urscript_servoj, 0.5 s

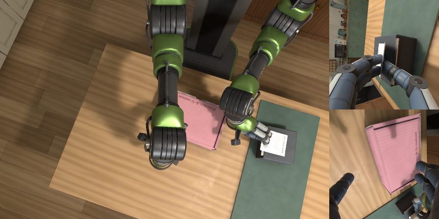R joints -18 41 67 -7 -94 -151, 640 -25 172, -40 10 -91, -89 19 41, 105, tips 0 -61 146, 12 61 147, -12 60 147. L joints -15 7 100 -22 -102 94, 535 266 121, 18 86 -48, 5 -50 -87, 0, tips 0 3 145, 12 -9 146, -12 -10 147. Torso joints 731. Base. Camera 693 -31 933, -18 -6 -98, -31 95 0
servoj([-0.3087, 0.7155, 1.1746, -0.1210, -1.6422, -2.6411]) # right
rq_move(43) # right
set_thumb([0.000, -0.061, 0.146]) # right
set_index([0.012, 0.061, 0.147]) # right
set_middle([-0.012, 0.060, 0.147]) # right
servoj([-0.2655, 0.1283, 1.7427, -0.3873, -1.7737, 1.6355]) # left
rq_move(255) # left
set_thumb([0.000, 0.003, 0.145]) # left
set_index([0.012, -0.009, 0.146]) # left
set_middle([-0.012, -0.010, 0.147]) # left
set_torso([0.731])
set_base([0.000, 0.000, 0.0000])

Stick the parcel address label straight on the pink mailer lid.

rq_move(42) # right
servoj([-0.2667, 0.1512, 1.8188, -0.3991, -1.8667, 1.5981]) # left
set_thumb([0.000, -0.007, 0.140]) # left
set_index([0.012, 0.002, 0.142]) # left
set_middle([-0.012, 0.000, 0.143]) # left
set_base([0.000, 0.000, 0.0002])
